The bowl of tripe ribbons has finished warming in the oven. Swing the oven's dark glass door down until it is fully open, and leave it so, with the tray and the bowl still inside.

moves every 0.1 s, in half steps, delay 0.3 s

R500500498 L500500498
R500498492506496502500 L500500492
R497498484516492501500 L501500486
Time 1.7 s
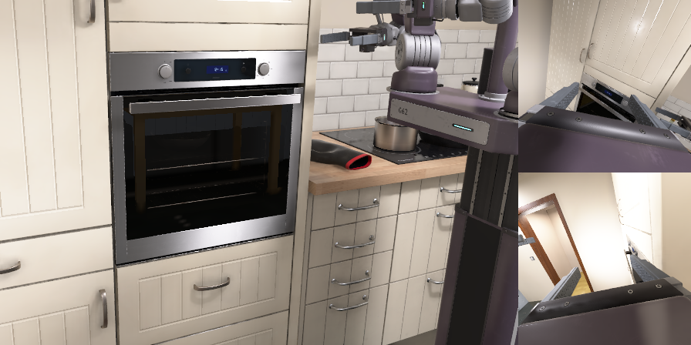C517 R557533673420507440440503580110e612471686 L560506587412507547547491588110e665466581

R497498476526486503500 L505498476
R497498470532484505497 L508498462
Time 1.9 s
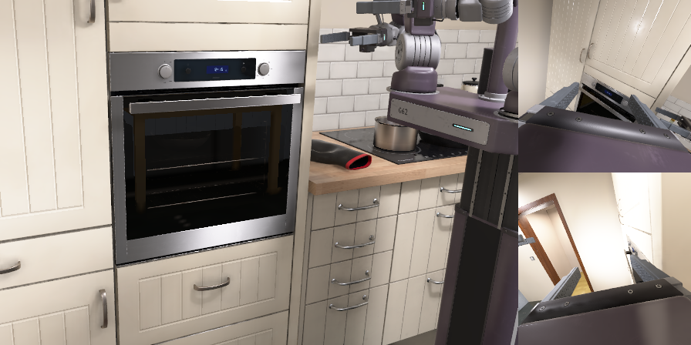C517 R557533673420507440440503580110e612471686 L560506587412507547547491588110e665466581

R497500470534482507500 L510498450
R499502470534480507497 L512496441
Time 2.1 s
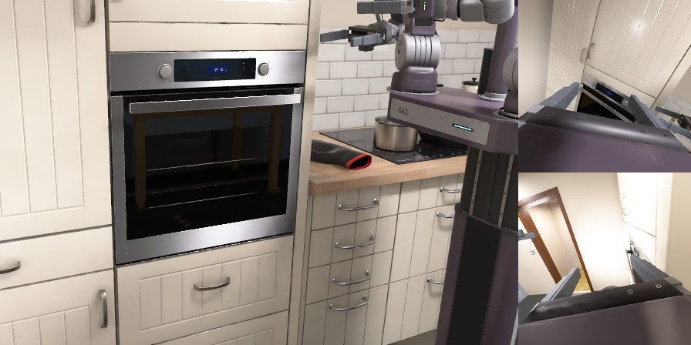C517 R557532672422511438437497578110e611470684 L560506586412507547547491588110e665466581

R499504472534480507500 L514494437
R499506474534480507495 L517496433
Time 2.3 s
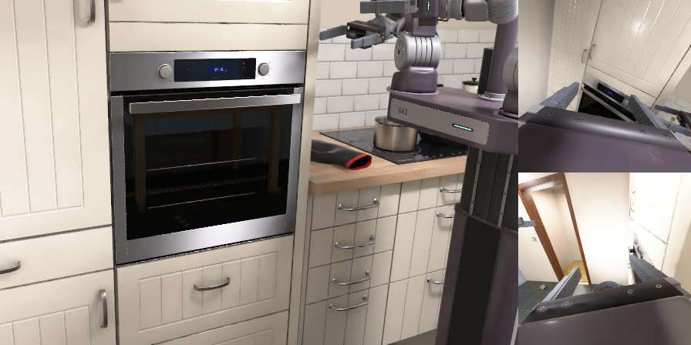C517 R556532668427519434431484571107e610468676 L562506580412507547547491588110e663466581

R497510476534478507500 L517496429
R497512476532478507494 L517496427
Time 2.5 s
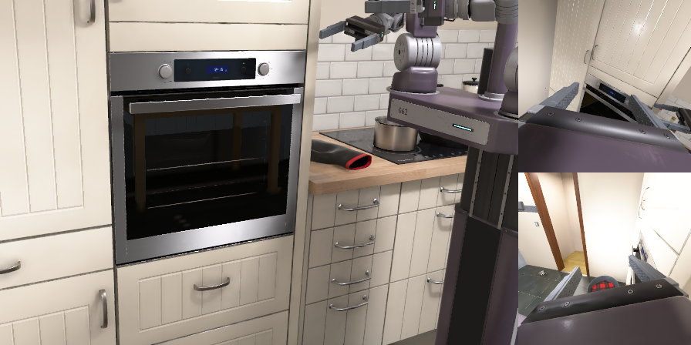C517 R556533666431524432428476565104e610467674 L563505576412507547547491588110e661466580

R497514478532478507500 L515496431
R497516480532478507493 L515496435
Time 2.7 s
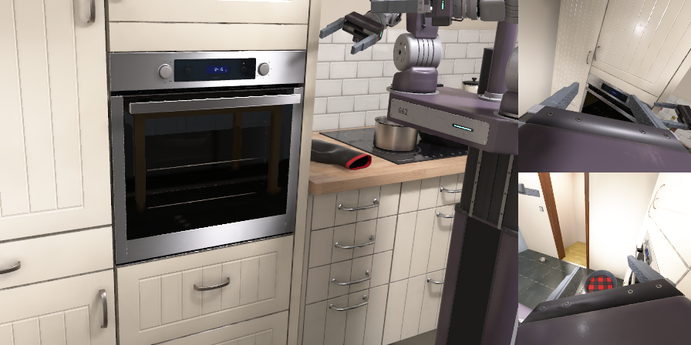C517 R556534663435531430424466556099e610466669 L565505569412507547547491588110e659466578

R497520482532478509500 L514496441
R497522484530478509492 L512496449
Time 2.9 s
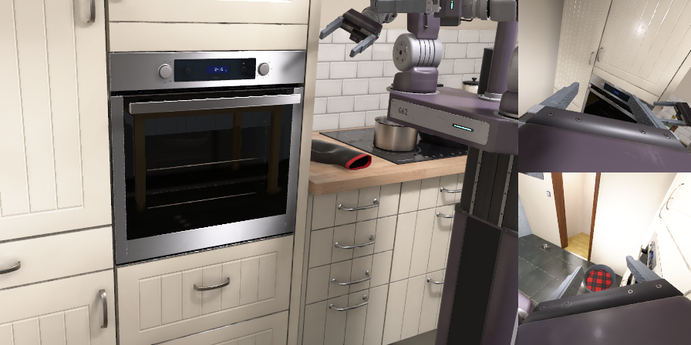C517 R556535661440538429421459545093e610466666 L567505561412507548547491588110e656466575

R495524486530478509500 L509496464
R494524488530476509491 L505498476
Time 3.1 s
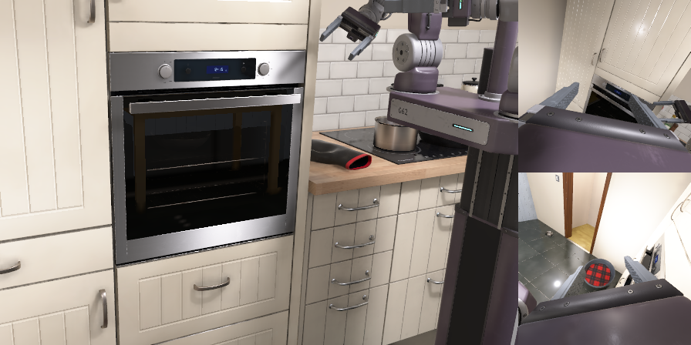C517 R555537659445545429419452532086e611466663 L569504555412507548547491588110e654466571

R494526490530476509500 L502500488
R494526492530476509492 L500500494
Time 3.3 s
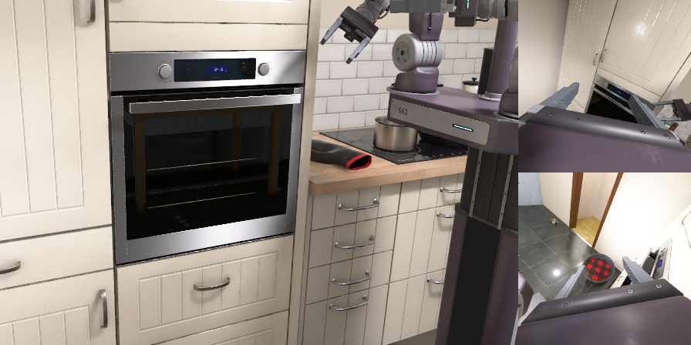C517 R555540657450551430418446520078e611466660 L570504550412507548547491588110e653466567

R492526494530476511500
R490526496530476511492
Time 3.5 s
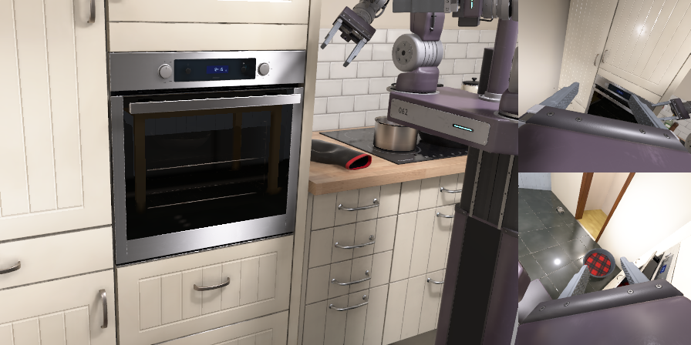C517 R554542656454557432419442506069e612466659 L570504547412507548547491588110e652467565

R488526498530476509500
R488526498530476509494
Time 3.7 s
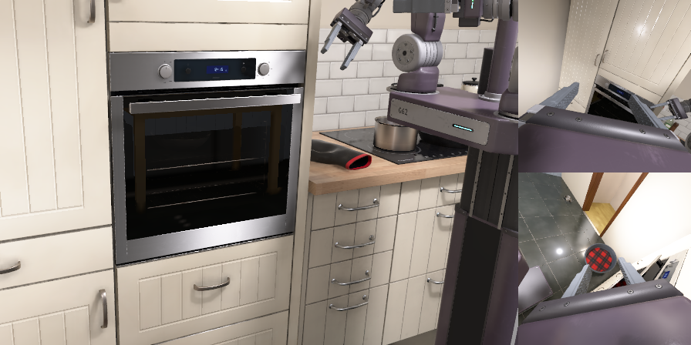C517 R553546655459564436422439489061e613466658 L570504547412507547547491588110e652467565

R486524499530476509500
R484522501530476509495
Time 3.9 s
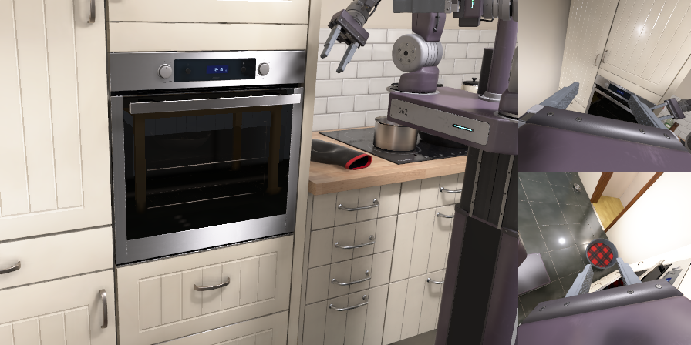C517 R552549655462570440426438475053e613466657 L570504547412507547547491588110e652467565

R484518503530476509500
R484518503530476507497
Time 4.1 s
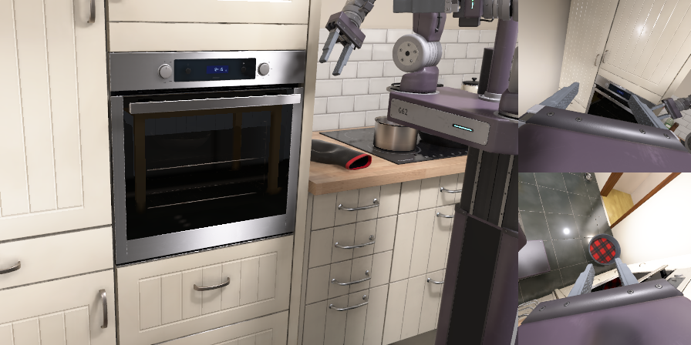C517 R551552655465575444430439461047e614466657 L570504547412507547547491588110e652467565

R482516503530476507500
R480516503530474507500
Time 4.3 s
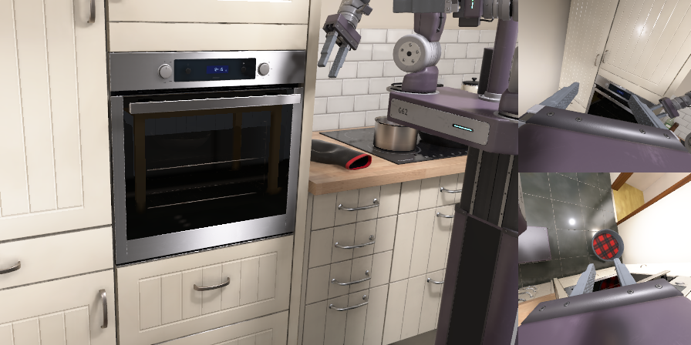C517 R549554655468580450436442449042e614466657 L570504547412507547547491588110e652467565

R480514505530474507500
R478512505530476507500
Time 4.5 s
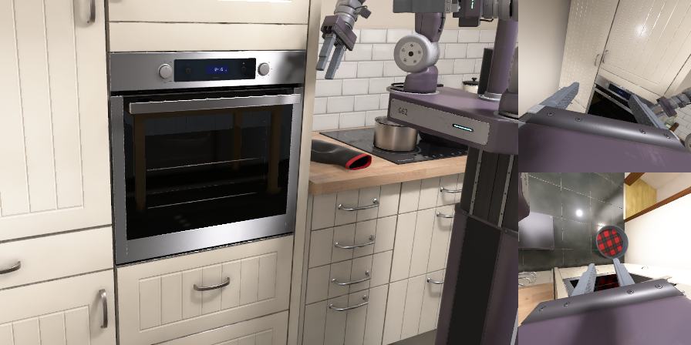C517 R547556655470585456443447437039e615466657 L570504547412507547547491588110e652467565

R478510505530476505500
R478510505530474505500
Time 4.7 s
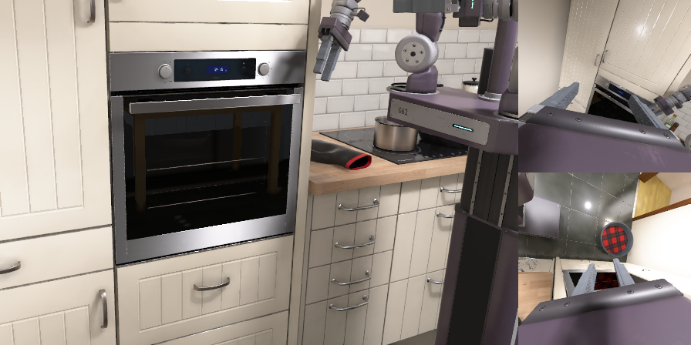C517 R545557655472588461449452429039e614466658 L570504547412507547547491588110e652467565

R476510507530474505500
R476508507530474505500
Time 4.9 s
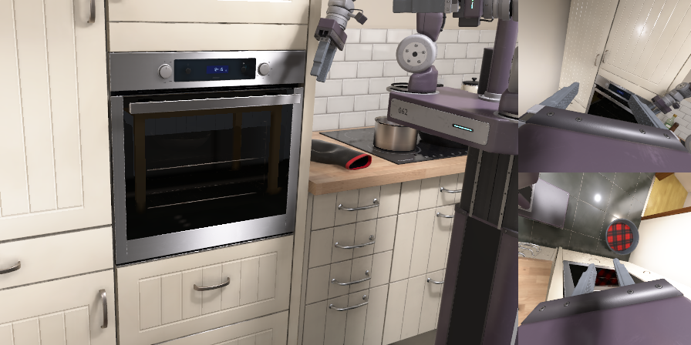C517 R543558656473591469457460420039e614466658 L570504547412507547547491588110e652467565

R476506507530474505500
R476506505528474505500
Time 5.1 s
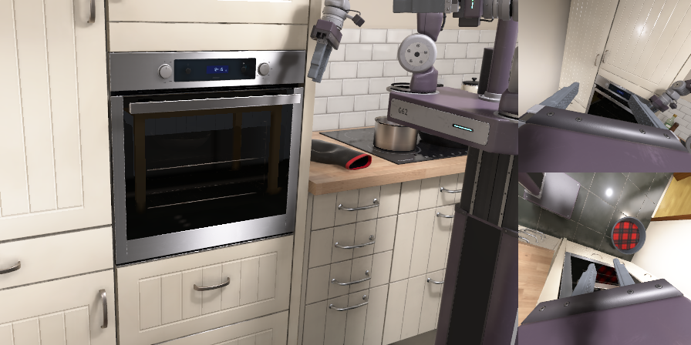C517 R541560656474594477466468412039e613466659 L570504547412507547547491588110e652467565

R474506507528472505500
R474506507528472503500
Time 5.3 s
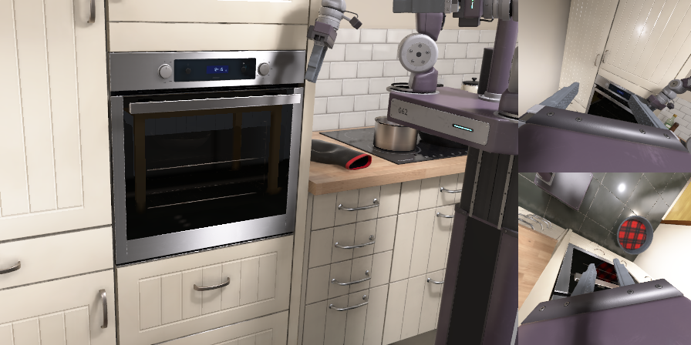C517 R538560657475596485475478406039e611466659 L570504547412507547547491588110e652467565

R474506507530474503500
R472506507530474503500
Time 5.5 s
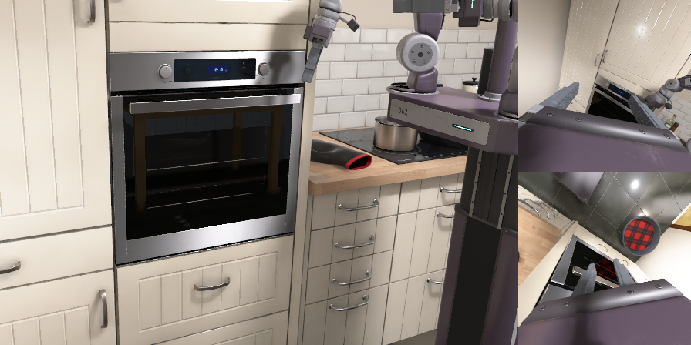C517 R535561658474596494487491401039e608466659 L570504547412507547547491588110e652467565

R472504507528472505500
R472504509528472505500
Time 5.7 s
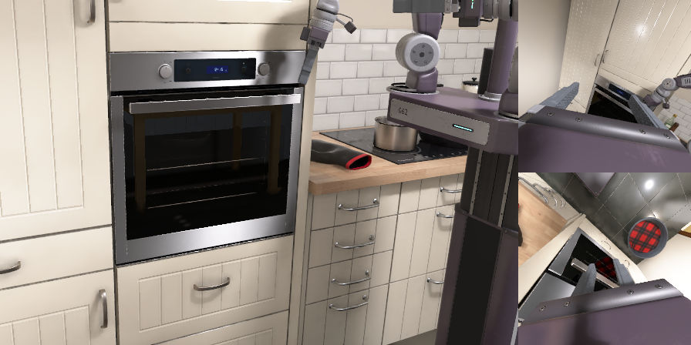C517 R532562659474596502497501400039e606466659 L570504547412507547547491588110e652467565

R472504509528472503500
R470504509528470503500
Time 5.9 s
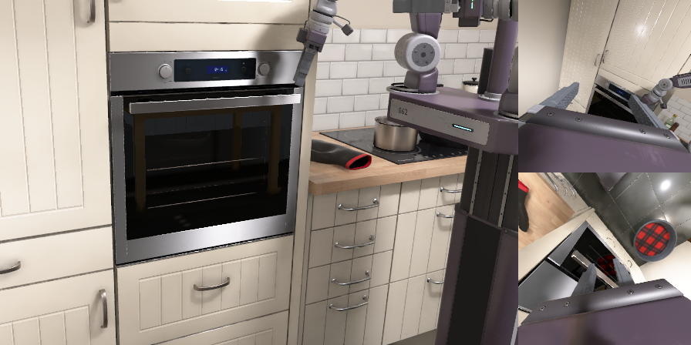C517 R529563660472595509507512401039e603466658 L570504547412507547547491588110e652467565

R472504507526472503500
R474504507522474503500
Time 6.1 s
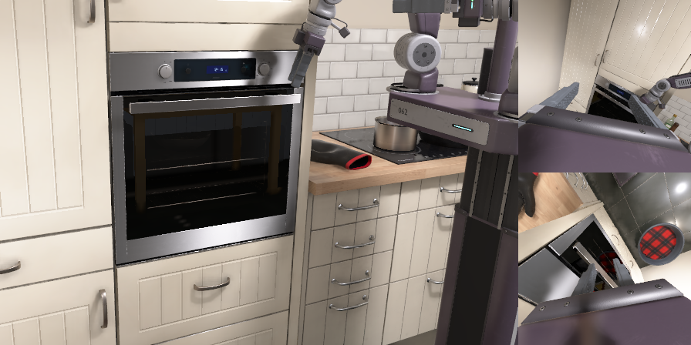C517 R526563660469594516517522404039e600467657 L570504547412507547547491588110e652467565

R478504507518480503500
R484502507514484503500
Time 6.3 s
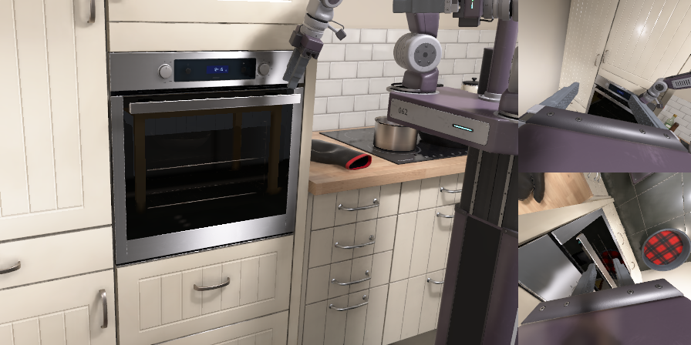C517 R523564661467592521525530408039e599467657 L570504547412507547547491588110e652467565

R490502502510490502500
L502498502
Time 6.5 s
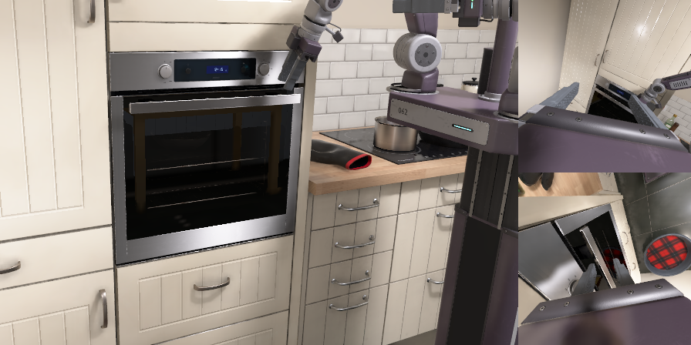C517 R520564662464590525534538414039e596467655 L570504547412507547547491588110e652467565

hold
R502498502
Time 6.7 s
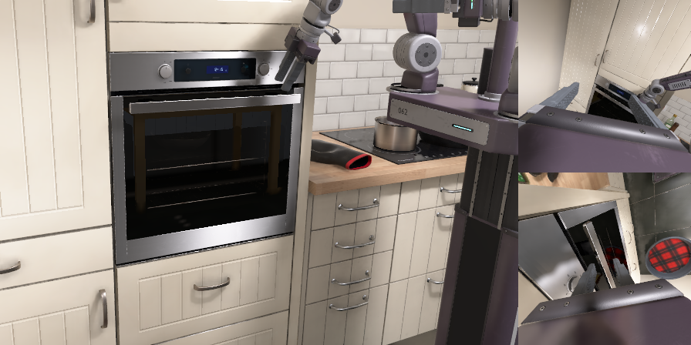C517 R519565662462588527537542417039e595468655 L570504547412507547547491588110e652467565

hold
hold
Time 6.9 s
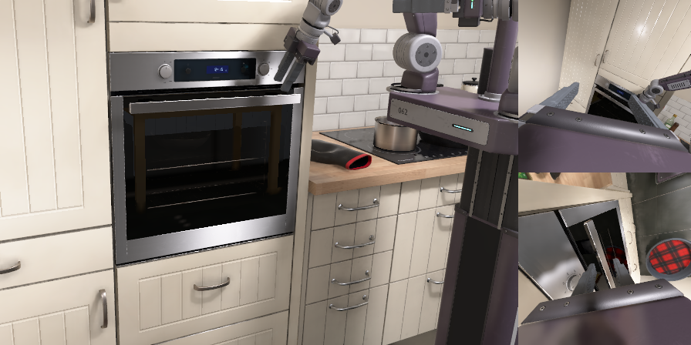C517 R519565662462588528537542417039e595468655 L570504547412507547547491588110e652467565

hold
R502498502
hold
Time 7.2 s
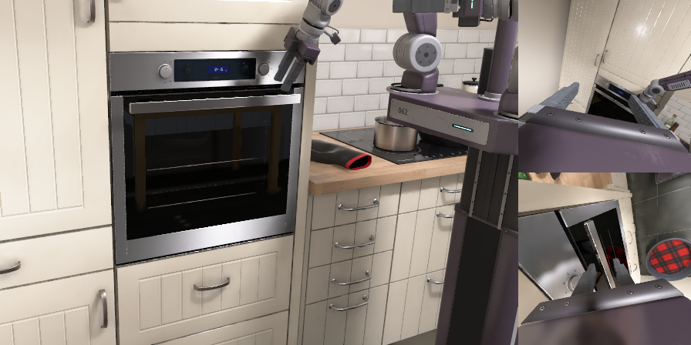C517 R519565662462588528537542417039e595468655 L570504547412507547547491588110e652467565

L502498502
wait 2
R500502502
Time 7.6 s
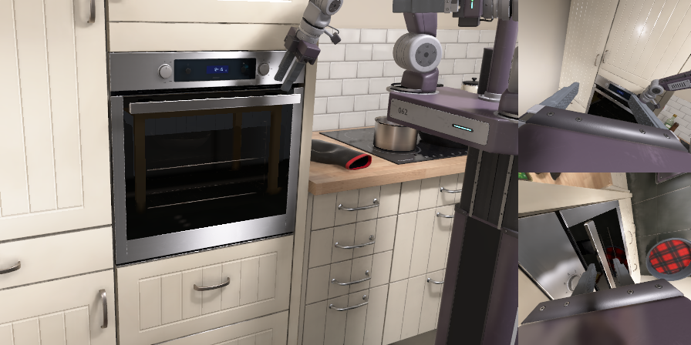C517 R519565662462588528537542417039e595468655 L570504547412507547547491588110e652467565

R492512506502498500500
R480524511506494500500
R473534513508490502500
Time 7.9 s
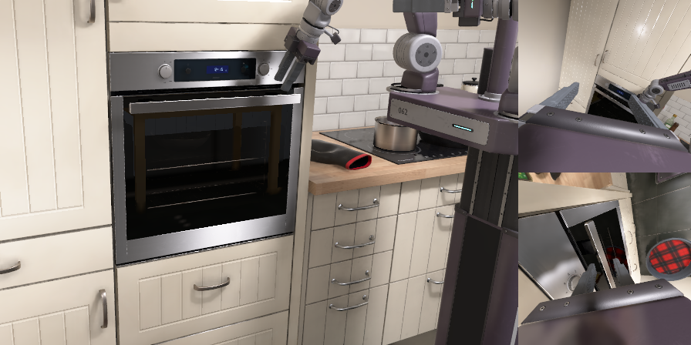C517 R519565662462588528537542417039e595468655 L570504547412507547547491588110e652467565

R469538513508490502500
R473542515
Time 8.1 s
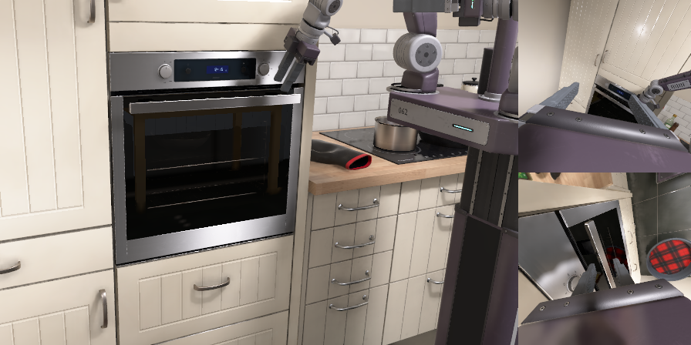C517 R518566663462588528538542418039e594468655 L570504547412507547547491588110e652467565

R479542515
R484536513
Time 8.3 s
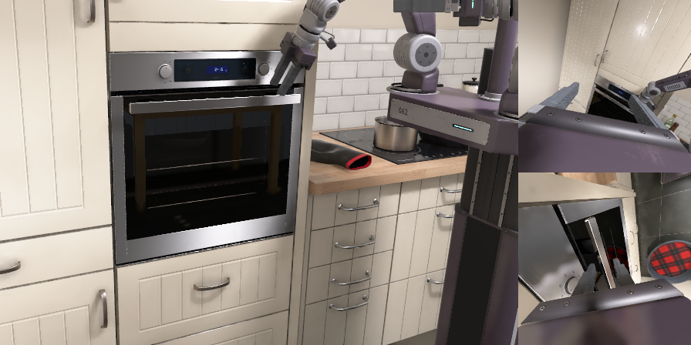C517 R514570665461587530541545421039e587470654 L570504547412507547547491588110e652467565

R488528512
R492518508500498502500
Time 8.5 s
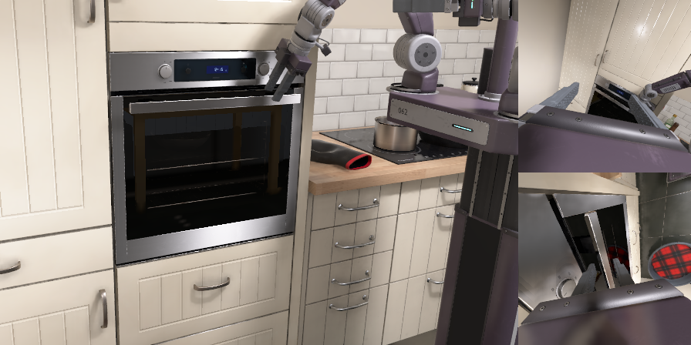C517 R511575666460587530542546422039e582472654 L570504547412507547547491588110e652467565

R496510504
R500504502
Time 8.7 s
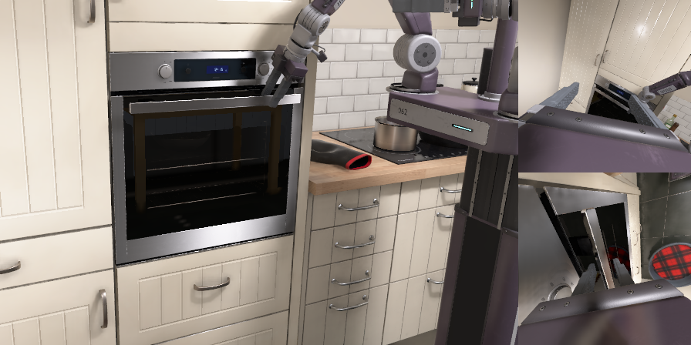C517 R510579667460587530542546422039e579474654 L570504547412507547547491588110e652467565

hold
hold
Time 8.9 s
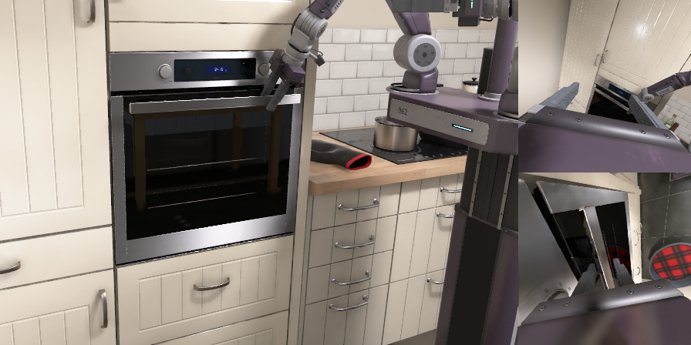C517 R509580668460587530542547422039e578474654 L570504547412507547547491588110e652467565

R502498500500500500461
hold
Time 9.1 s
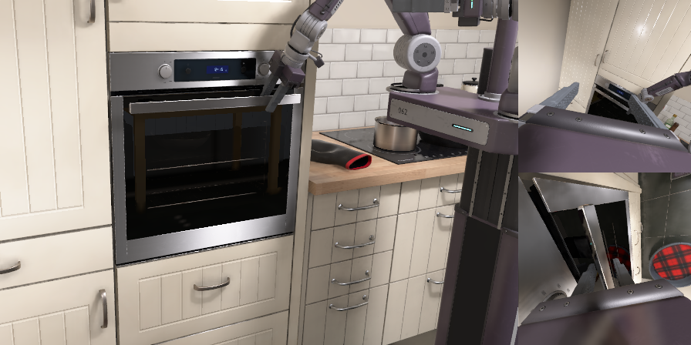C517 R509581668459586530543547423039e578474654 L570504547412507547547491588110e652467565

hold
hold
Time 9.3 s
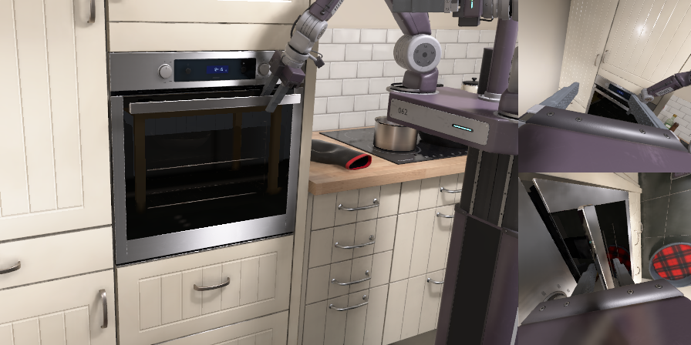C517 R509581668459586530543547423039e578474654 L570504547412507547547491588110e652467565

hold
hold
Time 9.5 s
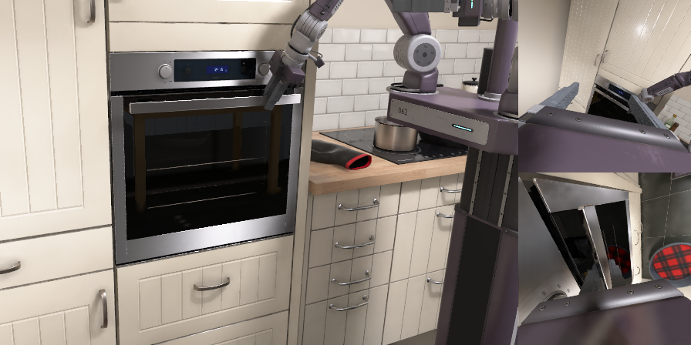C517 R509581668459586530543547422021e578474654 L570504547412507547547491588110e652467565

R506500492502500500500
R511500482504500502500
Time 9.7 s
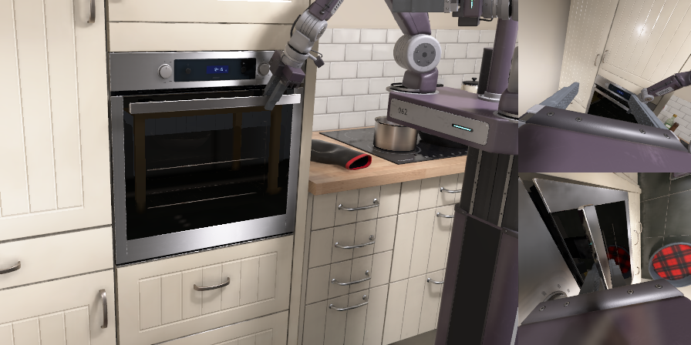C517 R509581668460587529543546422021e578474654 L570504547412507547547491588110e652467565

R521504463506500502500
R532508445506500502500
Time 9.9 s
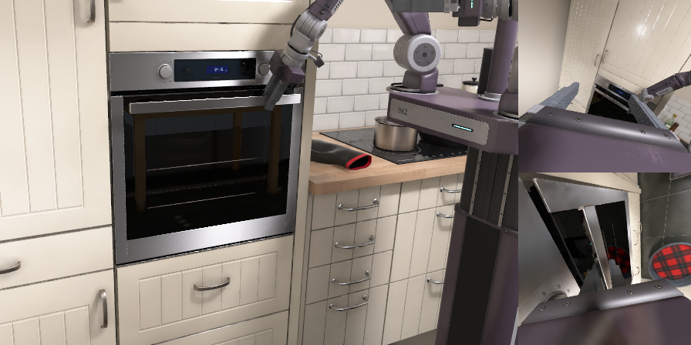C517 R509581668460587529543546422021e578474654 L570504547412507547547491588110e652467565

R543516422506500502500
R550524408506500504500
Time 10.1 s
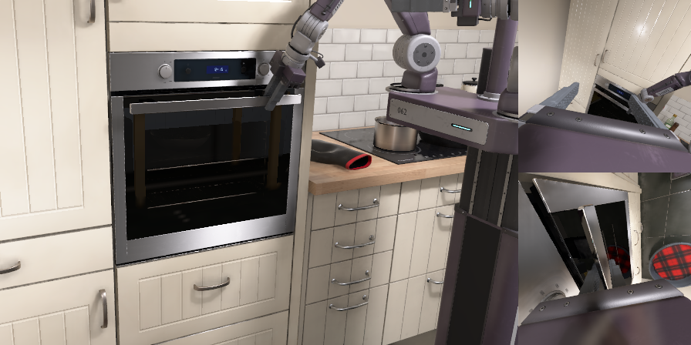C517 R510581666459586531542548423021e579474652 L570504549412507547547491588110e652467565

R554532404506500504500
R552536408506500504500
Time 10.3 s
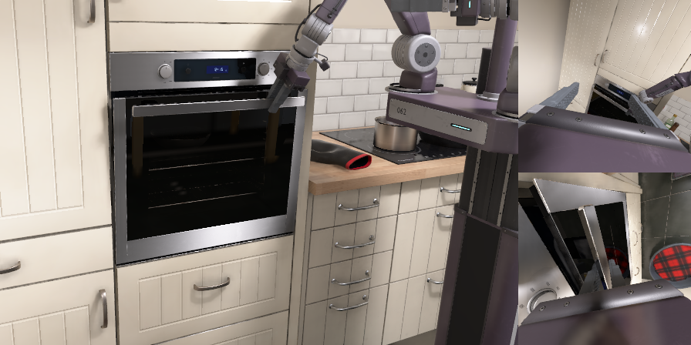C517 R512582662459585533542550424021e579474650 L570504548412507547547491588110e652467565

R549542412508500504500
R547546414508500504500
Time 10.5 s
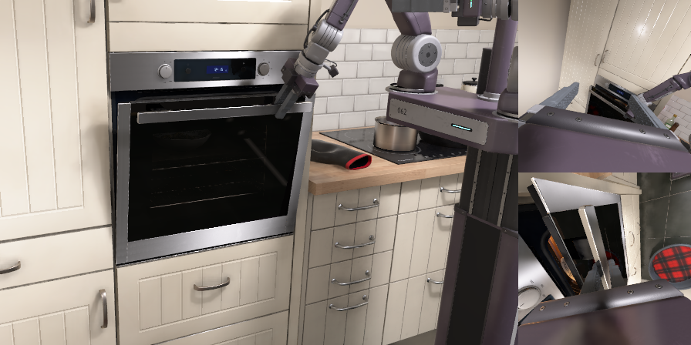C517 R519586650457583535541553425019e579476641 L570504548412507547547491588110e652467565

R547550416508500504500
R545554420506500504500
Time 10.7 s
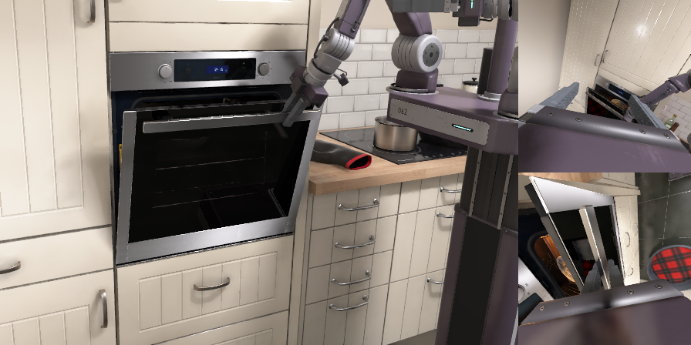C517 R524590641456582537540555427017e579479634 L570504547412507547547491588110e652467565

R543558424508498506500
R541560426508498506500
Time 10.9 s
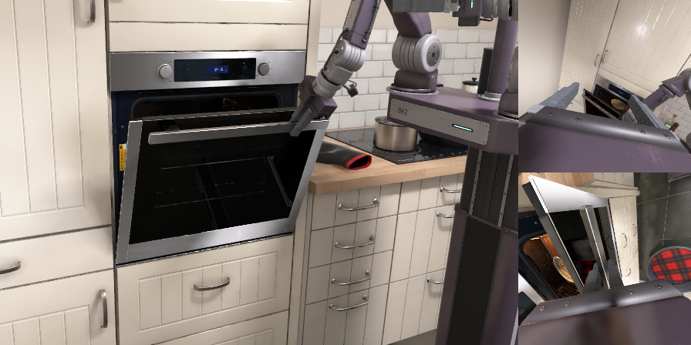C517 R529595632455580540539557428015e579483625 L570504548412507547547491588110e652467565

R539564430508500506500
R537568434508500504500
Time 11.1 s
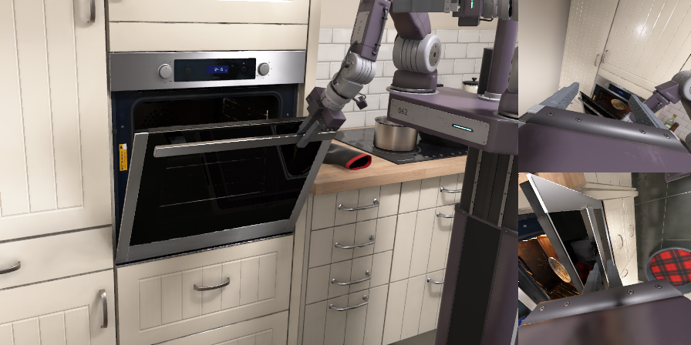C517 R533601624454579542539560430013e580489616 L570504547412507547547491588110e652467565

R536572439508500504500
R534574443508498506500
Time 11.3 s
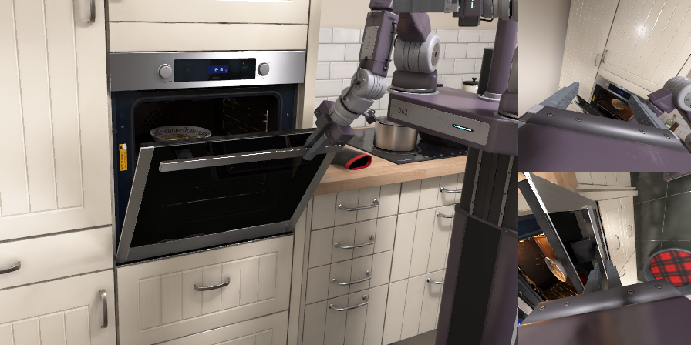C517 R537607616453577544538562431011e582497608 L570504547412507547547491588110e652467565

R528570451506498504500
R522560461502498502500
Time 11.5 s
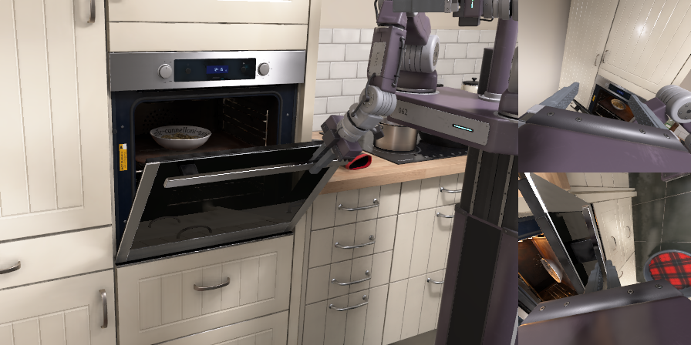C517 R541615610452575546537565433010e584505601 L570504547412507547547491588110e652467565

R517542473
R511530482494498498519
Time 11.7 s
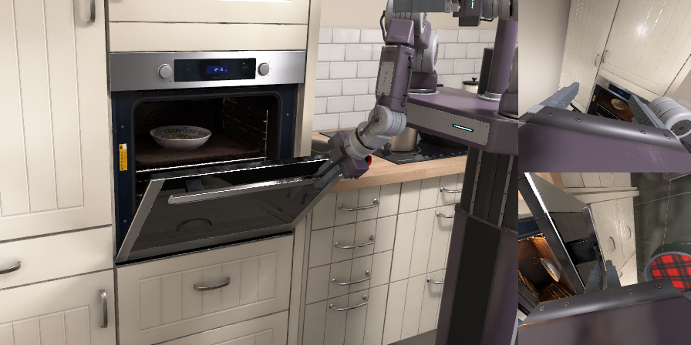C517 R544622605450571550535569436011e587515595 L570504547412507547547491588110e652467565

hold
hold
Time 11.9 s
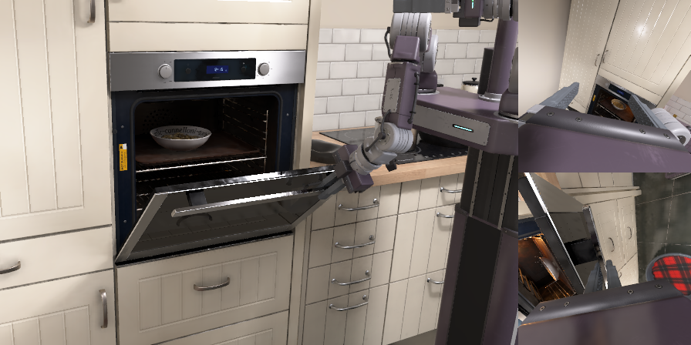C517 R545627602449569551534571438011e589522592 L570504547412507547547491588110e652467565

R500500500 L502498504
hold
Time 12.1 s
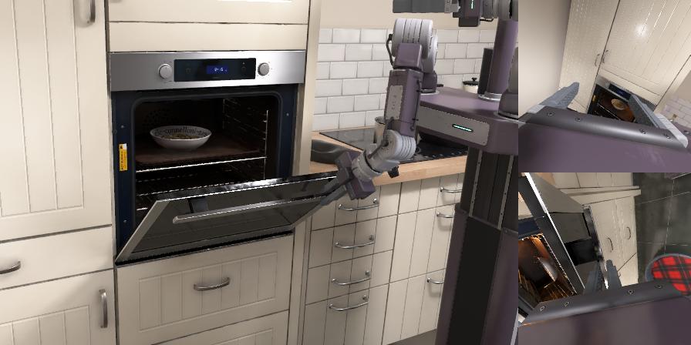C517 R546629600449569551534571438019e590524592 L570504547412507547547491588110e652467565

hold
hold
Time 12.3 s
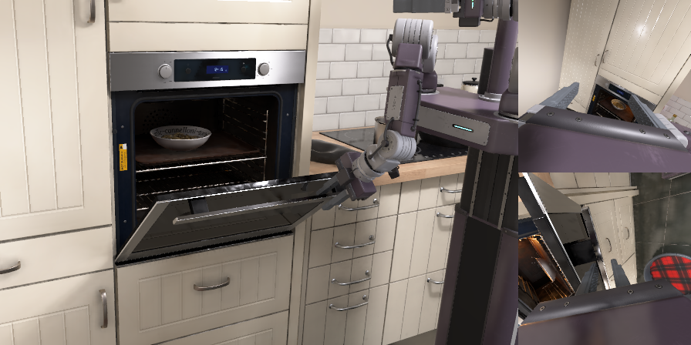C517 R546629600449570550535570437030e589523592 L570504547412507547547491588110e652467565

hold
hold
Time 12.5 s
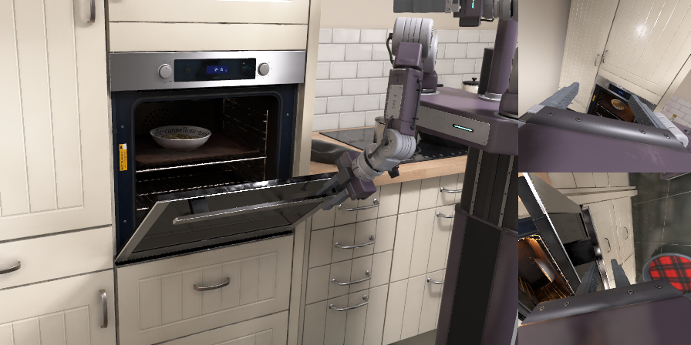C517 R546629600449571549535569437030e589523592 L570504547412507547547491588110e652467565

R498498504
hold
hold
